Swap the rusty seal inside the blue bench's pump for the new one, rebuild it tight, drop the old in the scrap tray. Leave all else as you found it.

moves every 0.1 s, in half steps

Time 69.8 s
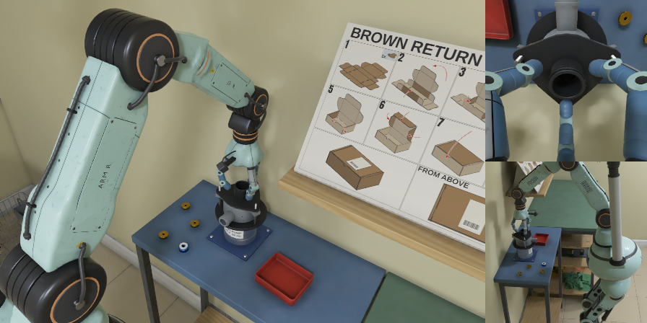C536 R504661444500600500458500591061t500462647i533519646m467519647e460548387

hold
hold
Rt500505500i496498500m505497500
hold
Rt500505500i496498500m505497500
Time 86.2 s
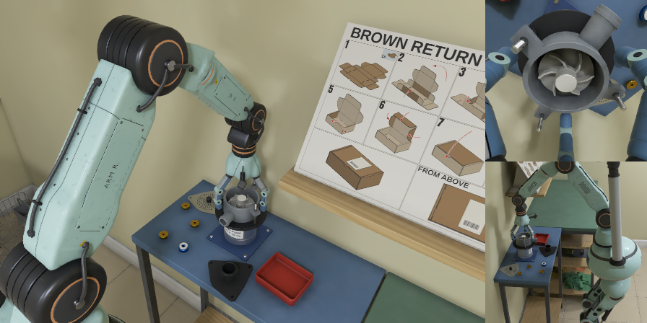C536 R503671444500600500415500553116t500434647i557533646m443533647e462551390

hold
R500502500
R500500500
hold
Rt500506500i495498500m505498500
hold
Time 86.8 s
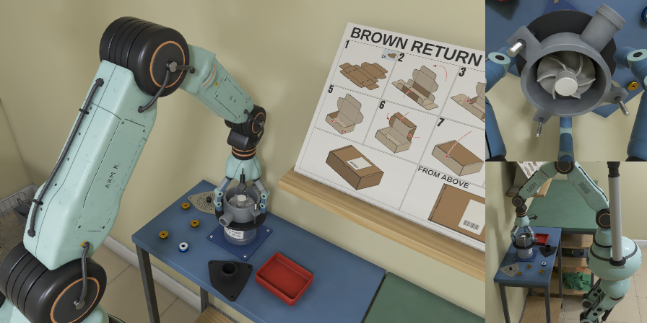C536 R503672444500600500415500553114t500435647i556532646m444532647e463552391

Ri495497500m505498500
Ri495497500m504497500
Ri495497500m504497500
Rt500501500i495497500m504497500
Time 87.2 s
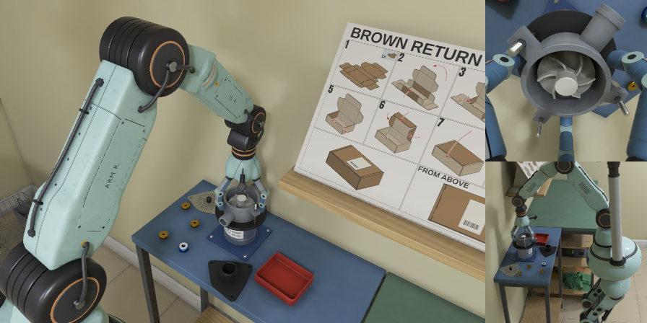C536 R503671444500600500415500553102t500440647i550529646m449529646e463552391

Rt500503500i495497500m505497500
Rt500504500i495497500m505497500
Rt500504500i500500501m501500500
Rt500504500
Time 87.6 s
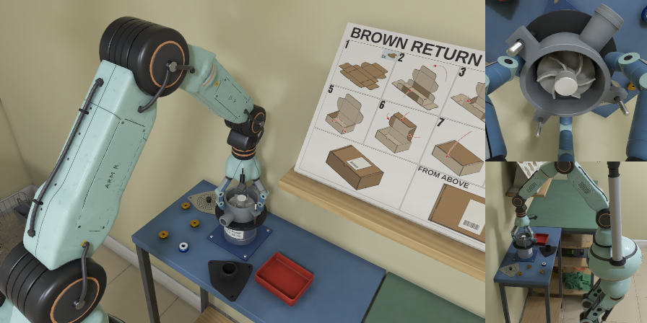C536 R503671444500600500415500553096t500443647i548528647m452528646e463552391

Rt500499500i498499500m502499500
Rt500508500i485492499m513492500
Rt500517498i474485495m525485496
Rt500524497i468482492m532482493
R501498498
R501488498i469483493
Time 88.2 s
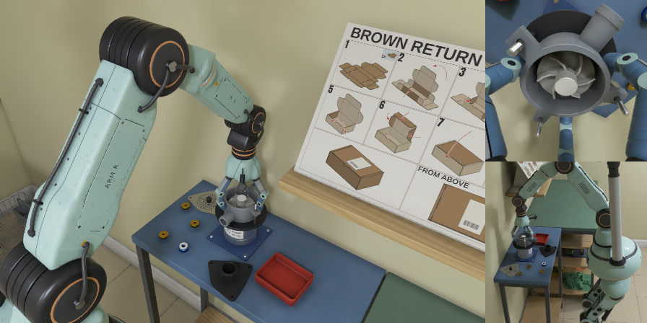C536 R503671444500600500415500553091t500445647i546526646m454527647e463552391

R500472500
R500444500
R500420500
R492400507
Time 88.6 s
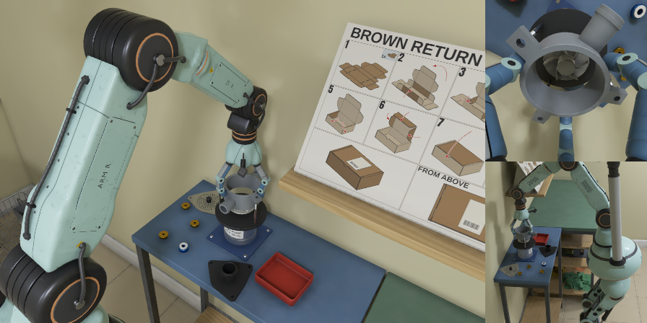C536 R503657445501600500415500553091t500445647i546526647m454526647e459548386

R484396518
R469418539
R456446557
R454478563
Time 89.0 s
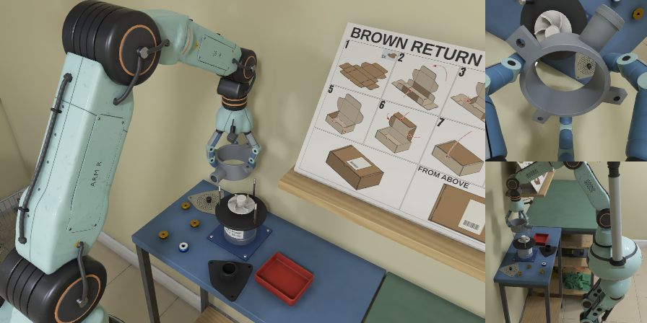C536 R496642454501600500415501553091t500445647i546526647m454526647e454545384

R459498556
R467508545
R472512534
R469522539
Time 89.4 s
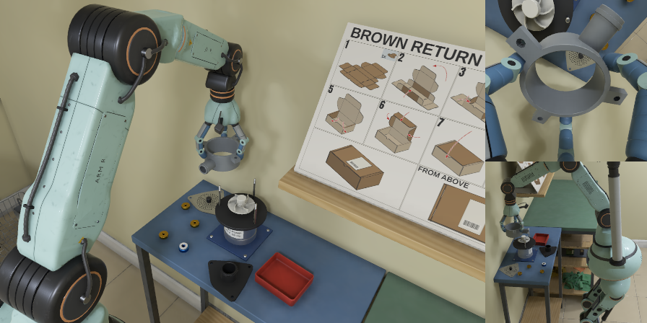C536 R489644464501600500415501553091t500445647i546526647m454526647e453548390

R461534550
R459552556
R461570553
R470578540
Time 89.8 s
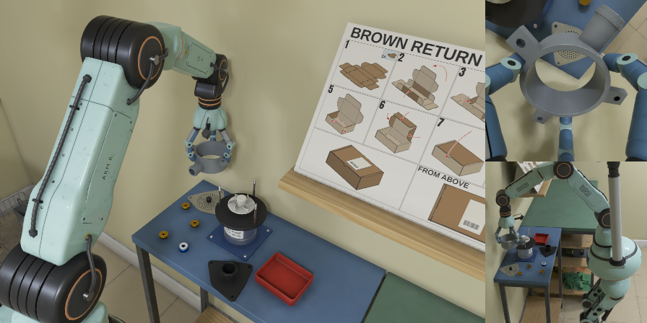C536 R480657475500600499415501553091t500445647i546526647m454526647e452554400

R480586527
R491590513
R496590505
R499590502
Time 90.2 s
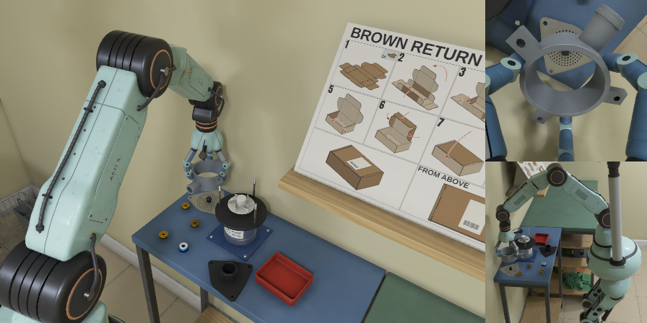C536 R478677478500600500415500553091t500445647i546526647m454526647e454563409

R500588500
R503582500
R502568501
R500548500
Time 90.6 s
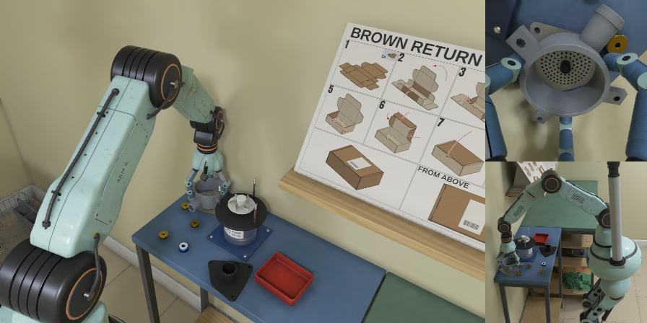C536 R478694478500600500415500553091t500445647i546526647m454526647e457572416

R500526500
R498512499
hold
R500500500
hold
Rt500519498i474486495m527487495
Rt500515500i479489498m521490498
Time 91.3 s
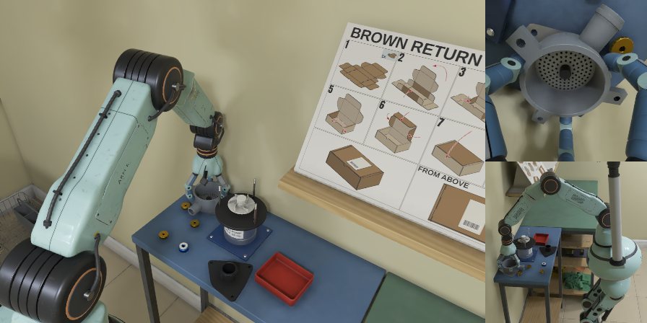C536 R478696478500600500415500553092t500445647i546526647m454526647e457574417

Rt500500504i494497504m506498504
Rt500483503i509506504m491506504
Rt500475500i523513500m477513500
Rt500478497i522513497
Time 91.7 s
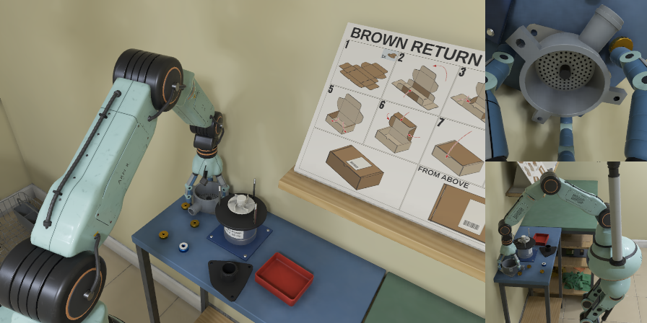C536 R478696478500600500415500553127t500426649i560535650m440535650e457574417

Rt500488497i516509496m484509496
Rt500495498
hold
hold
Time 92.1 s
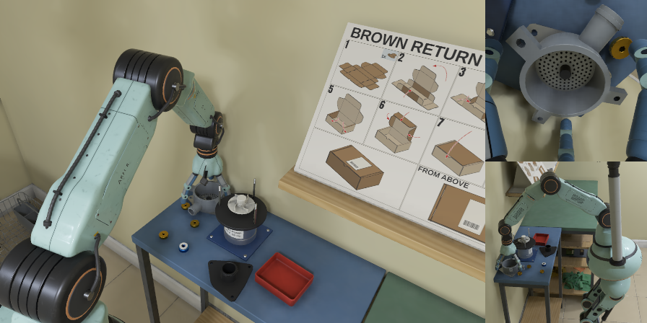C536 R478696478500600500415500553142t500418647i570541647m429541647e457574417

R500488500t500505500i495497500m505497500
R500474500t500513500i490494500m510494500
R500450497i490494500m510494500
R503428492t500510499i491495499m509495499
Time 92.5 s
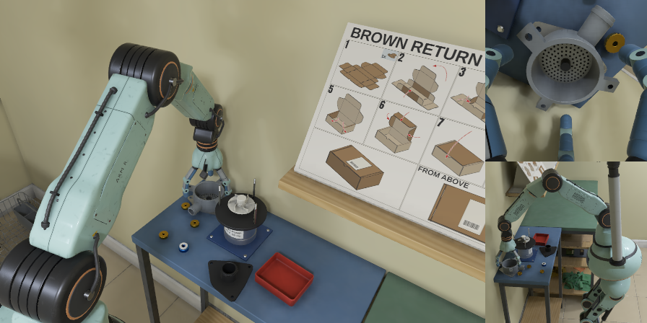C536 R478688478500600500415500553124t500430647i560535647m440535647e456570415

R509408481t500506500i491495500m509495500
R515400469500502500500t500505500i490494500m510494500
R525406449499512502500t500505500i490494500m510494500
R534422430499524502500t500507500i492495500m509495500
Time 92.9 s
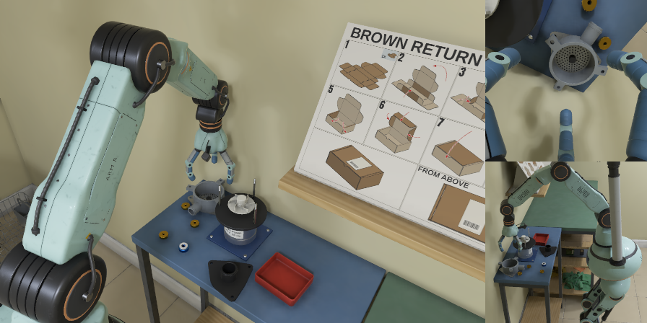C536 R482667469500600501419500558101t500437647i549528647m451528647e455557403

R541446414499536502500t500508500i496498500m504498500
R546466403497544500500t500508500i497499500m503499500
R549486399497544500500t500501501i494497500m506497500
R550498398498542499500t500515499i475485495m525485495
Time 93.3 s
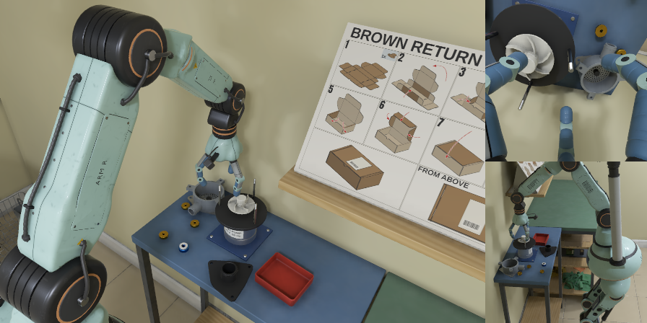C536 R492661448500600501441499581088t500444647i543525647m457525647e455548388

R545504409498534499500t500503500i501500500m500499500
R536504427497526500500t500505499i500499500m500499500
R524504451497518500500t500496500i513508502m487508502
R515504469498512499500i507504500
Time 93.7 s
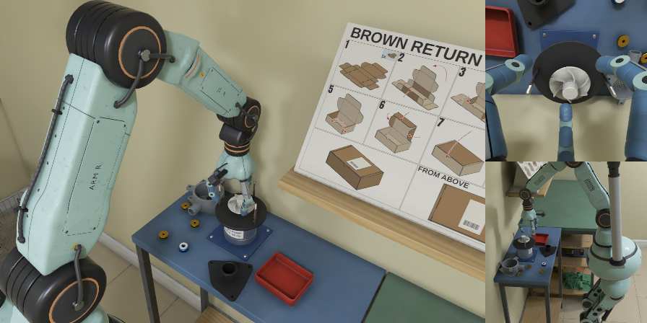C536 R499662433500600500456500590082t500450647i542524647m459524647e456544381

R508502486
R502500497500502500500
hold
hold
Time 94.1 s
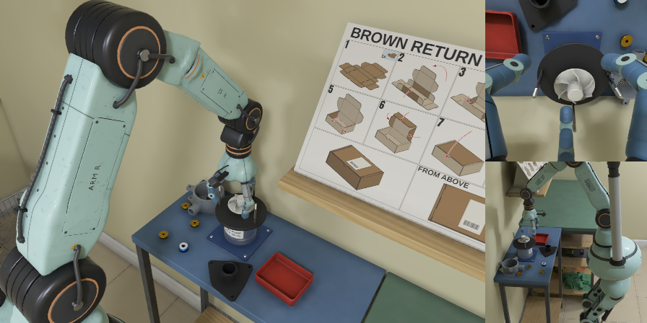C536 R500662432500600500458500591088t500448647i545526646m455526647e456544380

R503508492
R506518485
R507534483
R508546486
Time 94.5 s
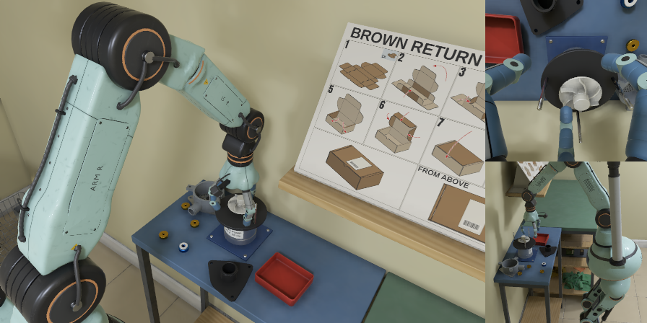C536 R501667429500600500458500591088t500448647i545526646m455526647e458545381

R504544491
R502530497
R504514505
R506504512
